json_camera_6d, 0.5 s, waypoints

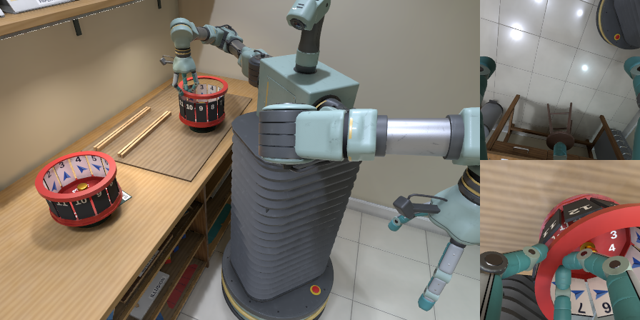R -224 -288 1283, -3 79 61, 70 -42 58, 15, tips 0 -23 146, 7 7 142, -9 10 143. L 315 163 495, -3 79 61, -43 -56 71, 142, tips 0 82 147, 71 -41 147, -71 -41 147. Base. Camera 759, 3 -79 -61
{"right": {"position": [-0.224, -0.288, 1.283], "rotation": [-0.712, -0.444, 0.544, 0.702, -0.417, 0.578], "gripper": 0.015, "thumb": [0.000, -0.023, 0.146], "index": [0.007, 0.007, 0.142], "middle": [-0.009, 0.010, 0.143]}, "left": {"position": [0.315, 0.163, 0.495], "rotation": [-0.904, 0.239, -0.353, -0.426, -0.560, 0.711], "gripper": 0.142, "thumb": [0.000, 0.082, 0.147], "index": [0.071, -0.041, 0.147], "middle": [-0.071, -0.041, 0.147]}, "base": [0.000, 0.000, 0.000]}

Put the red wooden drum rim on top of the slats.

{"right": {"position": [-0.230, -0.276, 1.269], "rotation": [-0.712, -0.442, 0.545, 0.701, -0.416, 0.579], "gripper": 0.001, "thumb": [0.000, -0.012, 0.142], "index": [0.007, 0.001, 0.139], "middle": [-0.007, 0.003, 0.140]}, "left": {"position": [0.315, 0.162, 0.495], "rotation": [-0.904, 0.238, -0.355, -0.426, -0.560, 0.710], "gripper": 0.142, "thumb": [0.000, 0.082, 0.147], "index": [0.071, -0.041, 0.147], "middle": [-0.071, -0.041, 0.147]}, "base": [0.000, 0.000, 0.000]}
